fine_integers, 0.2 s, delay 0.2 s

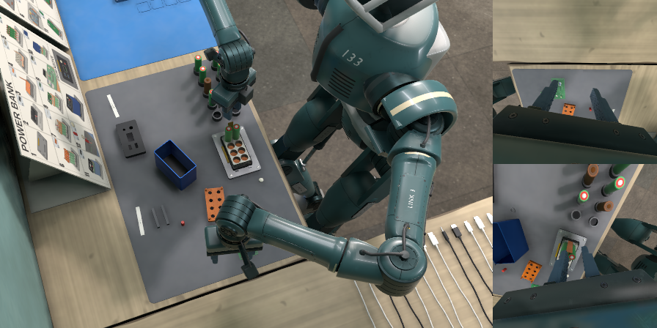R 327 -58 114, 0 0 -100, -84 -54 0, 26. L 457 296 137, 0 0 -100, 98 -22 0, 62. Base. Camera 662 723 1432, -21 -42 -88, -93 35 6
32673,-5828,11354,27573,-15030,-29,2587,45704,29642,13718,-24505,-19574,-9,6185,0,0,0

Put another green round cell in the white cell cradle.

34228,-13756,9996,22796,-21469,-69,2587,45700,29612,13729,-24498,-19571,-17,6186,2,4,0
